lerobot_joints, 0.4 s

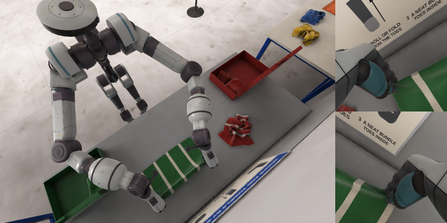R joints 86 34 -70 73 45 -60 42, 932 -196 911, 0 0 -100, 100 0 0, 0, tips 21 44 154, 30 62 155, 7 63 154. L joints 84 31 -65 73 41 -64 42, 932 172 914, 0 1 -100, -100 -1 0, 0, tips 21 -41 154, 30 -61 154, 7 -62 155. Torso joints 499. Base. Camera 942 -53 1988, -38 20 -90, 58 81 -7
{"right_j1.pos": 86.2, "right_j2.pos": 33.6, "right_j3.pos": -69.9, "right_j4.pos": 72.8, "right_j5.pos": 45.2, "right_j6.pos": -60.5, "right_j7.pos": 42.4, "right_grip.pos": 0, "right_thumb_x.pos": 20.5, "right_thumb_y.pos": 43.8, "right_thumb_z.pos": 153.8, "right_index_x.pos": 30.4, "right_index_y.pos": 62.3, "right_index_z.pos": 154.8, "right_middle_x.pos": 6.9, "right_middle_y.pos": 62.8, "right_middle_z.pos": 153.9, "left_j1.pos": 83.6, "left_j2.pos": 30.6, "left_j3.pos": -64.6, "left_j4.pos": 72.8, "left_j5.pos": 40.8, "left_j6.pos": -64.1, "left_j7.pos": 41.8, "left_grip.pos": 0, "left_thumb_x.pos": 20.6, "left_thumb_y.pos": -40.8, "left_thumb_z.pos": 153.9, "left_index_x.pos": 29.6, "left_index_y.pos": -61.0, "left_index_z.pos": 154.4, "left_middle_x.pos": 7.0, "left_middle_y.pos": -61.5, "left_middle_z.pos": 154.6, "t1.pos": 499.2, "forward.pos": 0.0, "left.pos": 0.0, "turn_left.pos": 0.0}

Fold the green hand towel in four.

{"right_j1.pos": 86.6, "right_j2.pos": 36.7, "right_j3.pos": -70.3, "right_j4.pos": 79.3, "right_j5.pos": 46.2, "right_j6.pos": -64.1, "right_j7.pos": 44.7, "right_grip.pos": 0, "right_thumb_x.pos": 25.3, "right_thumb_y.pos": 78.5, "right_thumb_z.pos": 139.7, "right_index_x.pos": 28.2, "right_index_y.pos": 39.5, "right_index_z.pos": 145.0, "right_middle_x.pos": 7.0, "right_middle_y.pos": 53.5, "right_middle_z.pos": 149.0, "left_j1.pos": 83.6, "left_j2.pos": 33.5, "left_j3.pos": -65.1, "left_j4.pos": 79.3, "left_j5.pos": 41.9, "left_j6.pos": -67.7, "left_j7.pos": 44.0, "left_grip.pos": 0, "left_thumb_x.pos": 24.8, "left_thumb_y.pos": -75.6, "left_thumb_z.pos": 140.3, "left_index_x.pos": 28.4, "left_index_y.pos": -39.5, "left_index_z.pos": 144.6, "left_middle_x.pos": 6.9, "left_middle_y.pos": -50.7, "left_middle_z.pos": 148.8, "t1.pos": 498.9, "forward.pos": 0.0, "left.pos": 0.1, "turn_left.pos": 0.0}
